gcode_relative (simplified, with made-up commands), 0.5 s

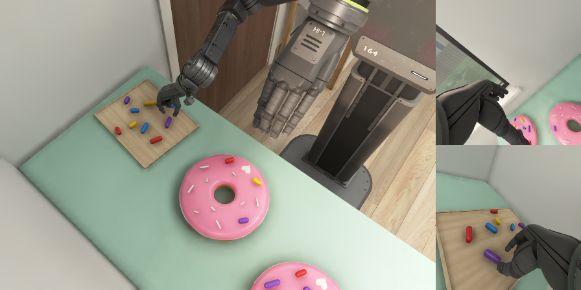R 419 -475 843, 18 7 -98, 38 -93 0, 13, tips 13 21 105, 13 57 105, 6 36 62, -8 33 56, -18 33 50. L 515 -90 1325, 0 0 -100, -100 0 0, 81, tips 13 10 103, 18 -89 104, 3 -90 105, -11 -90 102, -24 -88 86. Base. Camera 783 14 1683, -38 -31 -87, -63 77 1

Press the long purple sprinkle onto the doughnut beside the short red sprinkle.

T1 G91 G1 X11.9 Y4.5 Z-18.3 A0.0 B0.0 C0.0 S5.1
T1 M100 (thumb) -0.1 6.3 0.0
T1 M100 (index) 0.0 -4.4 0.7
